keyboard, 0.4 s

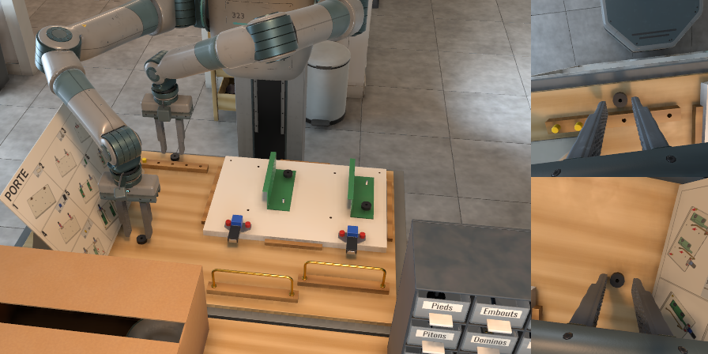R -315 1084 1084, 0 100 0, -99 0 11, 40. L -268 1081 1407, 0 100 0, 99 0 -10, 39. Base. Camera 1935, -1 65 76, 100 1 0

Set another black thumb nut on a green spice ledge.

-
